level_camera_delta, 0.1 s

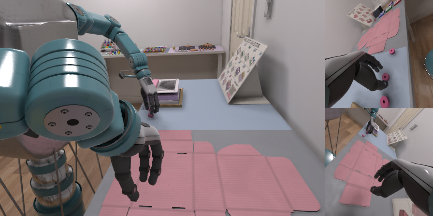R -49 252 287, 0 100 0, 45 0 89, 26, tips 15 26 124, 24 67 126, 6 67 125. L -76 381 899, 0 100 -1, -54 1 84, 38, tips 15 -20 124, 24 -73 125, 7 -73 126. Base. Camera 418, -2 39 92, 100 6 0

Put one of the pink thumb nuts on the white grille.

R500500500500500500501t500500500i500500500m500500500 L500517501500500500498t500499500i500501500m500502500
